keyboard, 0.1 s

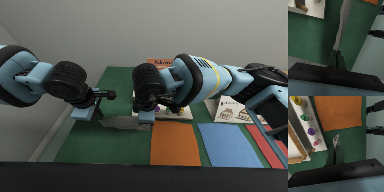R 11 354 198, 1 99 12, -6 12 -99, 5. L -185 355 207, 0 99 11, -7 11 -99, 4. Base. Camera 1373, 0 74 67, 100 0 0

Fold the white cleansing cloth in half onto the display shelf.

R> d9 r13 w6 i2 x1 L> d8 r12 w6 i1 x2
